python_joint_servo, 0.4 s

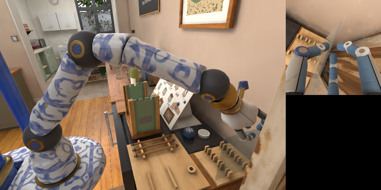R joints 9 33 -21 81 52 35 31, 713 -207 222, 71 -1 -71, 0 -100 0, 19, tips 0 -18 147, 15 9 147, -15 9 146. Torso joints 537. Base. Camera 302 -471 539, 21 87 -44, 96 -27 -6
arm.servo_j([0.159, 0.570, -0.373, 1.419, 0.914, 0.609, 0.549])
arm.gripper.move(0.019)
arm.move_thumb(0.000, -0.018, 0.147)
arm.move_index(0.015, 0.009, 0.147)
arm.move_middle(-0.015, 0.009, 0.146)
torso.move(0.537)
base.move(0.000, 0.000, 0.000)

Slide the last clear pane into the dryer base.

arm.servo_j([0.196, 0.594, -0.314, 1.470, 0.982, 0.537, 0.453])
arm.gripper.move(0.008)
arm.move_thumb(0.000, -0.011, 0.147)
arm.move_index(0.009, 0.005, 0.147)
arm.move_middle(-0.011, 0.007, 0.146)
